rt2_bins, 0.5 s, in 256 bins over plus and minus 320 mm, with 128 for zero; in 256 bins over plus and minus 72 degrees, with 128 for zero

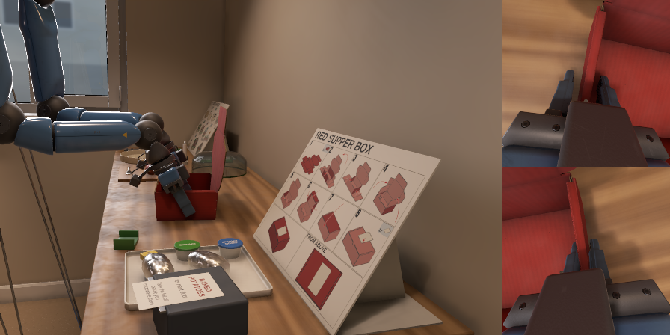R 530 -111 29, 47 -1 -88, 2 -100 3, 14. L 522 123 33, 47 1 -88, 3 -100 0, 36. Base. Camera 527 -1199 359, 15 97 -19, 99 -14 4

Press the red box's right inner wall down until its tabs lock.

0 128 128 121 133 128 128 223 128 128 128 128 128 128 157 128 128 128
